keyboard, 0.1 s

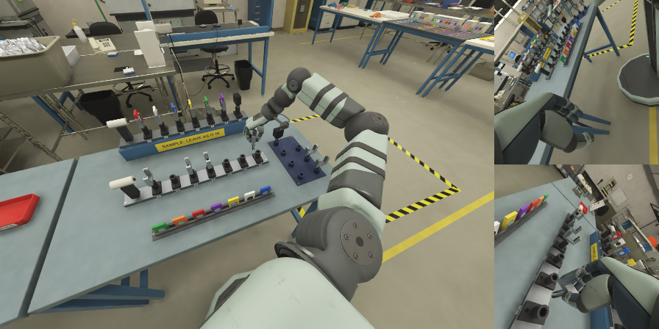R 27 450 504, 0 100 0, -100 0 0, 12, tips 13 26 104, 18 51 105, 3 51 105, -11 48 102. L -458 443 -283, -2 99 -12, -20 -12 -97, 30, tips 13 -18 104, 17 -60 105, 3 -60 105, -11 -61 103. Base. Head -41 50. Camera 602, 0 77 64, 100 0 0

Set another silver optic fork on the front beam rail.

R> a16 r1 s6 q4 x12 thumb -1 1 0 L> x1
